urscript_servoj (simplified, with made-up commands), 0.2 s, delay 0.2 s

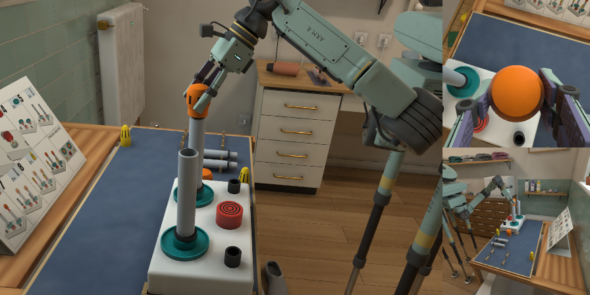R joints -77 111 58 101 86 94 -48, 729 182 331, 52 16 -84, 30 -96 0, 50. Torso joints 576. Base. Camera 671 929 603, 0 -89 -46, -100 -4 8
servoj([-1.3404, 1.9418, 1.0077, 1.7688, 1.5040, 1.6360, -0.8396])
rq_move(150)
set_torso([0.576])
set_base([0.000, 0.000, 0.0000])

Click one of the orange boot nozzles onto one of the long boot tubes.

servoj([-1.3483, 1.9260, 1.0199, 1.7967, 1.5164, 1.6226, -0.8523])
rq_move(170)
set_base([0.000, 0.000, 0.0003])
